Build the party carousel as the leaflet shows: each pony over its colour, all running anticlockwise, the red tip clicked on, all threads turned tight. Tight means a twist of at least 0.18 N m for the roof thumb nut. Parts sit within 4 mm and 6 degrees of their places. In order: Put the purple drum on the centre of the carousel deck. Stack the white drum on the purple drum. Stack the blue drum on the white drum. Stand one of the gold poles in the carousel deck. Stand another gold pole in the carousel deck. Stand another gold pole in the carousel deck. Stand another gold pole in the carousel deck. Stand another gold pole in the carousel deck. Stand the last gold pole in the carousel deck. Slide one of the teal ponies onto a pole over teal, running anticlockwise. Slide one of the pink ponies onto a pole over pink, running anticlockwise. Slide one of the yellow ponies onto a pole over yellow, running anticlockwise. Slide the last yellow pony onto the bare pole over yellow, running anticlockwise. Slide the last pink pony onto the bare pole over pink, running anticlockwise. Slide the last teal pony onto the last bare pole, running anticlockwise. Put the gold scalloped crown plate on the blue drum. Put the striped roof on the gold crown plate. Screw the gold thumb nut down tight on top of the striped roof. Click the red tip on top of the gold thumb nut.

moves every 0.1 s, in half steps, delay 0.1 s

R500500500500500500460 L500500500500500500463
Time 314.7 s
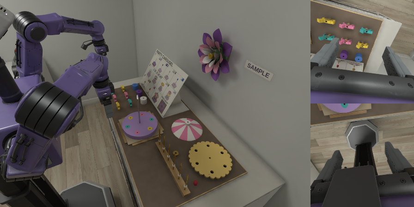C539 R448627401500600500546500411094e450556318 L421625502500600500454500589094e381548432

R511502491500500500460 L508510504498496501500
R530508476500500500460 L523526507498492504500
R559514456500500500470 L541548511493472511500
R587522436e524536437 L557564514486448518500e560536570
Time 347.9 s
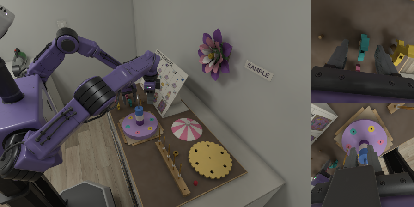C539 R498637424500600500493500400024e461572349 L459678478500600500408500461057e404567449

R572504359500492500500e521500394
R567504355498492501500e514504392
R562506352498492501500e511510394
R556508351497492500500e503514394
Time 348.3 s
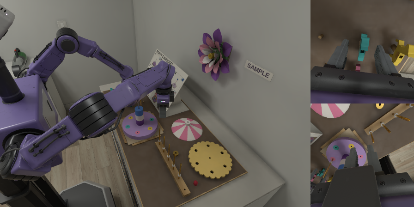C539 R512637399500600501498501400024e465572329 L459678478500600500408500461057e404567449

R550510351497492500500e498520394
R543514348497492500500e492524397
R539520349497492500500e488530400
R532534363498494501500e488536410
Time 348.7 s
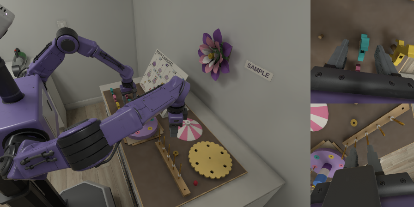C539 R521638372500600500504500400024e466575309 L459678478500600500408500461057e404567449

R525548386498496501500
R516566424
R507578461
R503576488
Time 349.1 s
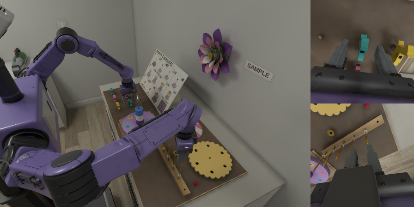C539 R526646351500600500507500400024e464581295 L459678478500600500408500461057e404567449

R500564497
R500538500
hold
R500502500
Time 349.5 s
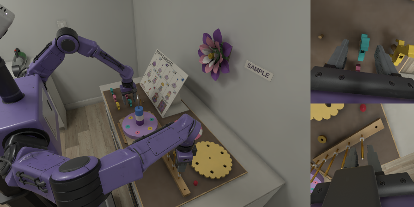C539 R527658349499600499507499400024e466585295 L459678478500600500408500461057e404567449

Re501508494
hold
hold
hold
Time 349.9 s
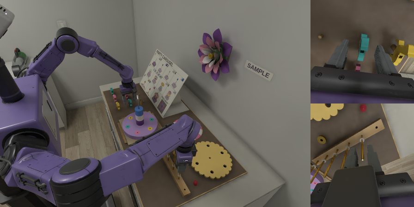C539 R527659349500600499507499400024e466586294 L459678478500600500408500461057e404567449

R500500500500500500476
hold
hold
hold
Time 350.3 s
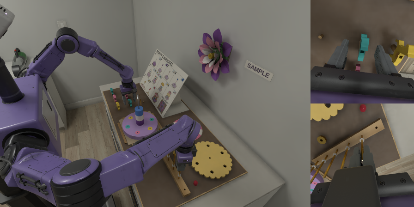C539 R527659349500600499507499400005e466586294 L459678478500600500408500461057e404567449

R500496500
R498478501
R497454502
R488438507
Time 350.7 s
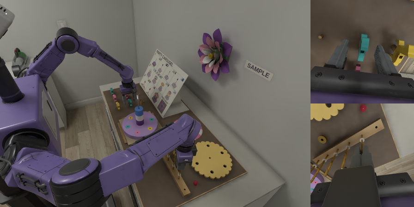C539 R527657349500600500507500400005e466586294 L459678478500600500408500461057e404567449

R472432517
R442440536500502500500
R411452558500504500500e476466496
R390466577500508500500e477464503
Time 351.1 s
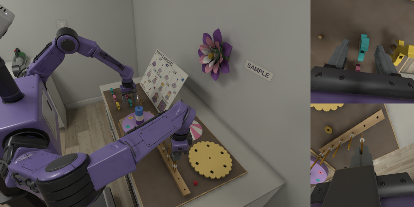C539 R520645353501600500506500400005e462580294 L459678478500600500408500461057e404567449

R381478589498510501500e481460518
R380486597500512503500e487456536
R384494605500512503500e491454550
R390498612501512502500e495452568
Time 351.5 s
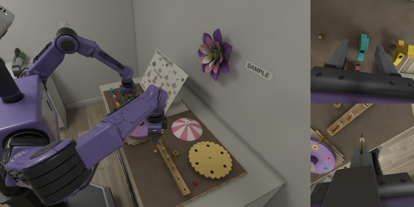C539 R499641369501600499499499400005e459573296 L459678478500600500408500461057e404567448

R396500617501512502500e496454585
R408500626501512502500e497458602
R416502633501512502500e496466615
R428502641503512500500e494476625
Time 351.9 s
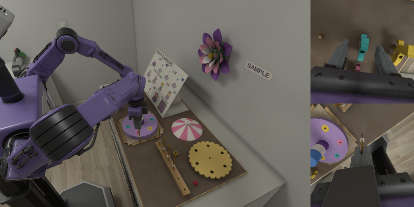C539 R481641390500600498492498400005e458564311 L459678478500600500408500461057e404567448

R436504645503512500500e492488631
R446506647503510500500e488500637
R452510650503510500500e485514636
R462518645503510500500e484528632
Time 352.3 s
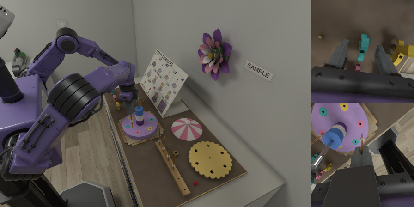C539 R470641416500600498485498401005e456561335 L459678478500600500408500461057e404567448

R470526633e483540620
R480534600503504500500
R488536566
R495526532
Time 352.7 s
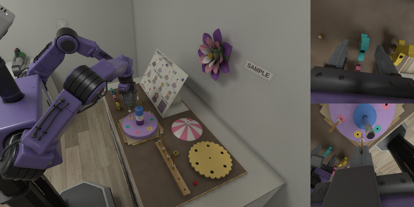C539 R465646437500600498481498402005e453567357 L459678478500600500408500461057e404567448

hold
hold
hold
hold
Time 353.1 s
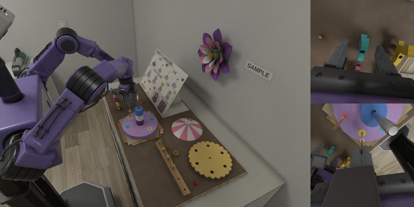C539 R465649440500600499480499402005e452569361 L459678478500600500408500461057e404567448

R500508500
R500514500501500502500
R499524498
R500526500
R500528500
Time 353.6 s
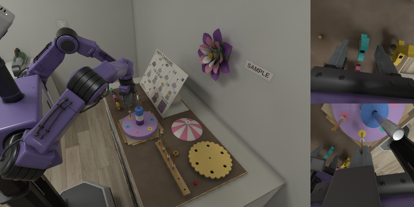C539 R465651440499600499481499402005e453570361 L459678478500600500408500461057e404567448

R500524500
R500516500
hold
hold
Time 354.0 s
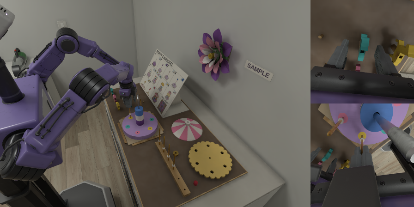C539 R465655440499600500480500402005e453571362 L459678478500600500408500461057e404567448

hold
R500500500500500500519
hold
hold
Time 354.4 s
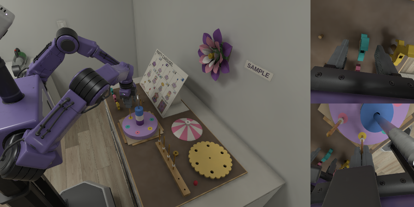C539 R465656440499600500480500402020e453572362 L459678478500600500408500461057e404567448

hold
R499496498
R499478498
R499454498e497486490
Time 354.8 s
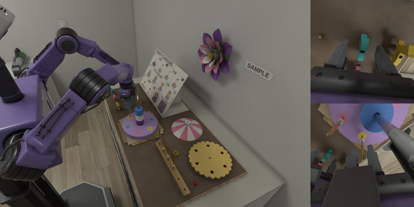C539 R465655440499600500481500402024e453572362 L459678478500600500408500461057e404567448

R502426496e494478482
R504410486e490470472
R514408456e495460448
R522414424500502500500e499456422
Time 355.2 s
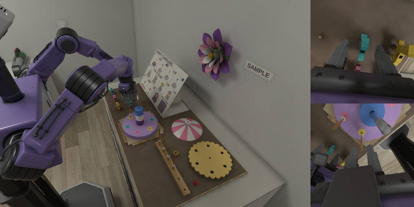C539 R465644439500600500480500402024e452568359 L459678478500600500408500461057e404567449

R538430393e508458397
R550446376498504501500e510468387
R562464369497504500500e514482385
R570478369497504500500e515496386
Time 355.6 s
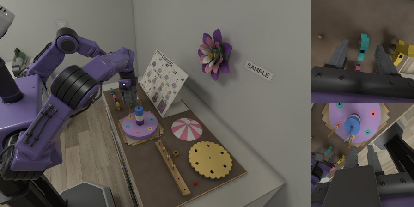C539 R471631423500600501479501402024e453560342 L459678478500600500408500461057e404567449

R578492372497504500500e516508391
R585504375498504501500e516516401
R591514380498504501500e516526411
R594522383e516532421
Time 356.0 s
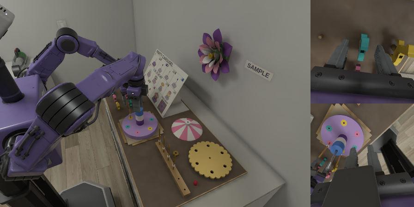C539 R485628400500600500477500403024e456561322 L459678478500600500408500461057e404567449

R597530388497504500500e518538430
R600536391499504498500e519542437
R601546395499504498500e520546448
R597554400499504498500e522548457
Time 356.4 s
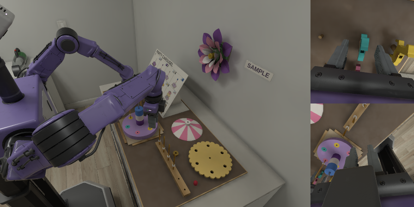C539 R502632379500600500475500403024e459567308 L459678478500600500408500461057e404567449

R589564412e524548469
R575574428e524546479
R550582453e521540488
R524586476e519534495
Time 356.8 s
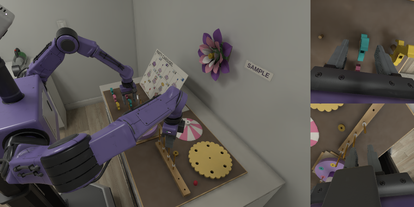C539 R518643363500600500473500404024e463576301 L459678478500600500408500461057e404567449

R507578492e516528498
R500562497
R500536500
hold
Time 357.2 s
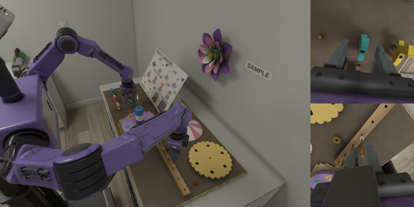C539 R522657360500600500473500404024e466581301 L459678478500600500408500461057e404567448

R500504500
hold
hold
R500500500500500500476
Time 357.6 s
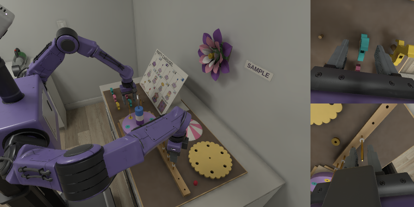C539 R522659360500600500473500404024e467582301 L459678478500600500408500461057e404567448

hold
hold
hold
R498496501
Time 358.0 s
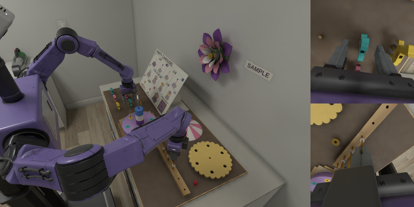C539 R522659360500600500473500404005e467582301 L459678478500600500408500461057e404567448

R498478501
R500458503
R501444512
R501446524
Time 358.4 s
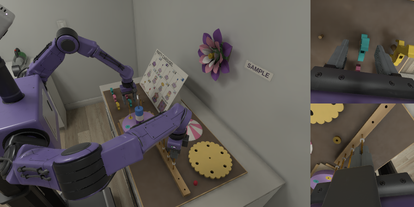C539 R522654361500600500473500404005e466580301 L459678478500600500408500461057e404567448

R505456558e507484548
R504470589e515486574
R497482619e520490596
R485490636e515492606
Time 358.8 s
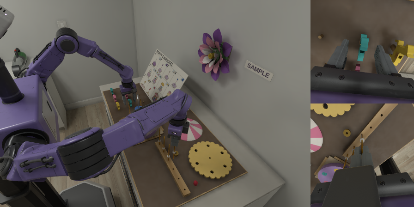C539 R522647372500600499473499404005e467577309 L459678478500600500408500461057e404567448

R470494643e509496608
R459496642e501498604
R447496636e494498599
R439498635e487500597
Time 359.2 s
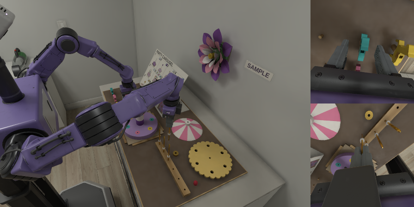C539 R517646397500600499473499404005e468576328 L459678478500600500408500461057e404567448

R432502633e483504595
R428504628e479510596
R429508620e477514590
R437512608e474518584
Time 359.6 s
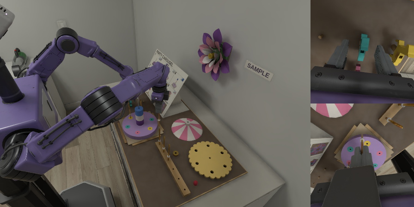C539 R505646421500600499473499404005e466577346 L459678478500600500408500461057e404567448

R453514586e479520567
R469516560
R485512532
hold
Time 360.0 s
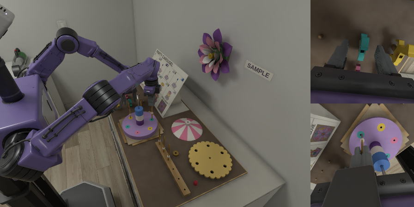C539 R496649436500600499473499404005e462580360 L459678478500600500408500461057e404567448

R498500501
hold
hold
R500508500
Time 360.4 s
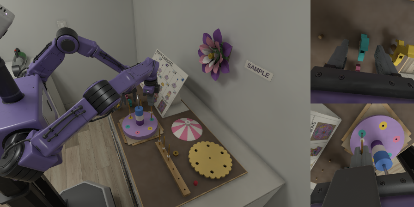C539 R496649436500600500473500404005e461581361 L459678478500600500408500461057e404567449

R500516500
R502524499
R502526499
R499528498
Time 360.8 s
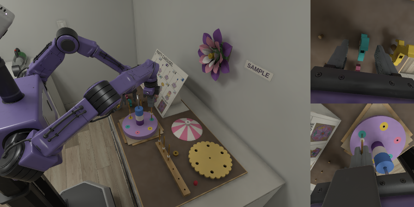C539 R496652436500600500473500404005e461581361 L459678478500600500408500461057e404567448

R500524500
R500516500
R500506500
hold
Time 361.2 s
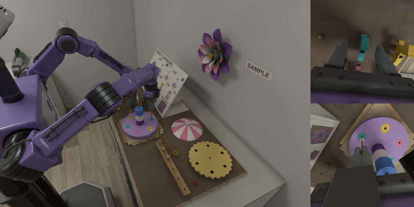C539 R496656436500600500473500404005e462583362 L459678478500600500408500461057e404567449

hold
hold
R500500500500500500519
hold
hold
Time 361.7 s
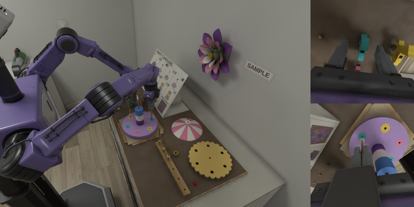C539 R496656436500600500473500404020e462583362 L459678478500600500408500461057e404567448

hold
R500488500
R500468500
R499444498
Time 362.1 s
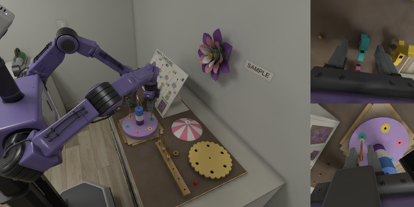C539 R496655436500600500473500404024e462583362 L459678478500600500408500461057e404567448

R501424494e493478491
R504418476
R518422448
R527434415
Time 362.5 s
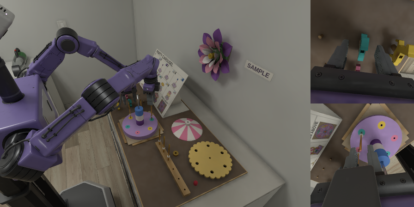C539 R496643435501600500473500404024e461579359 L459678478500600500408500461057e404567448

R536446387e513458403
R541462371e514466389
R543476364e514478385
R543490361e509486386
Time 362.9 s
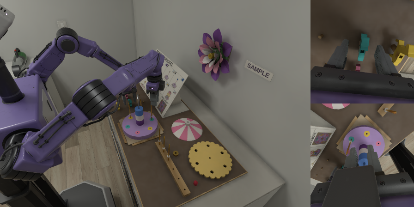C539 R502633417501600500473501404024e462571343 L459678478500600500408500461057e404567449

R543504361e509498389
R543520364e507510393
R541540368e508522400
R537560379e506530411
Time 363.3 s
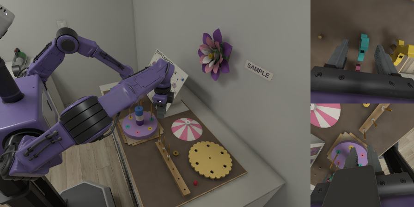C539 R510633393501600501473501404024e464569322 L459678478500600500408500461057e404567449

R532578398e509536427
R523586429e512538450
R512590460e516534475
R503582485e517530492
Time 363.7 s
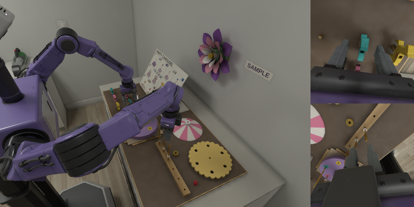C539 R516645374500600500473500404024e466576308 L459678478500600500408500461057e404567449

R500568497
R500546500
R500524500500502500500
hold
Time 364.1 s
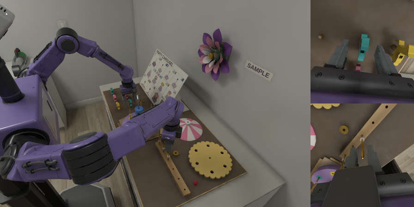C539 R517658372500600500473500404024e468580307 L459678478500600500408500461057e404567449

hold
hold
R500498500500500500476
hold
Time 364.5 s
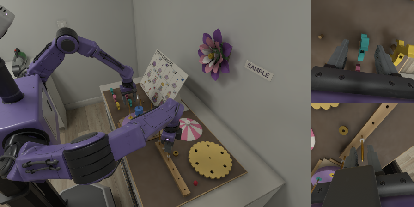C539 R517659372500600500472500404024e468580308 L459678478500600500408500461057e404567448

hold
hold
R498488501
R498466501
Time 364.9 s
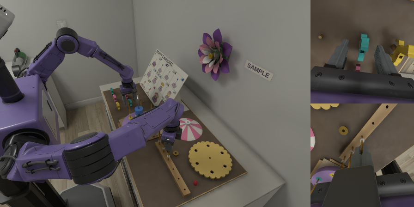C539 R517659372500600500472500404005e468580308 L459678478500600500408500461057e404567448

R494444505
R483432511e485476497
R456436525
R422448544
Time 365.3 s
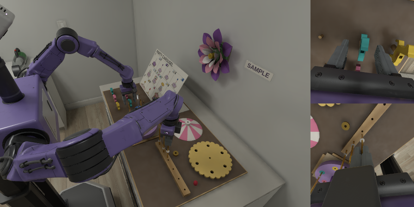C539 R515649373500600500472500404005e466577307 L459678478500600500408500461057e404567448

R395466560
R377482574e477460526
R372494583e483464539
R372502593e486466557
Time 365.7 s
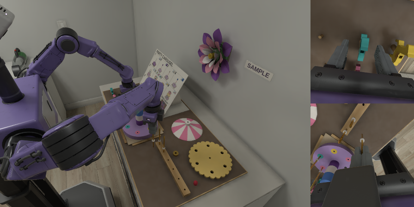C539 R496643384501600499472500404005e462570310 L459678478500600500408500461057e404567448

R381508601e487468577
R392510611e488474594
R403514620e487486607
R419518623e488496614
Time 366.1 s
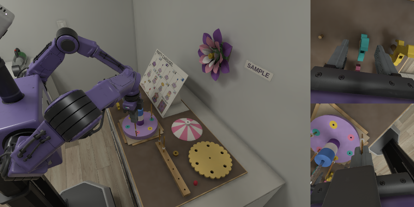C539 R475644402501600499472499404005e459564323 L459678478500600500408500461057e404567448

R437522608e489506603
R455524582e492510577
R468520550e496508547
hold
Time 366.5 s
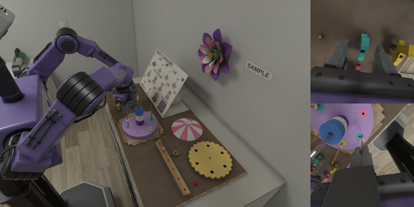C539 R464648420500600499472499404005e457563341 L459678478500600500408500461057e404567448

hold
R498500501
hold
hold
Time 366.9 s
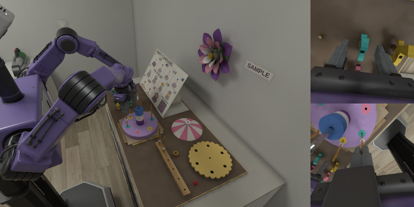C539 R463649422500600500472500404005e456564344 L459678478500600500408500461057e404567448

hold
R502508499
R502516499
R502524499
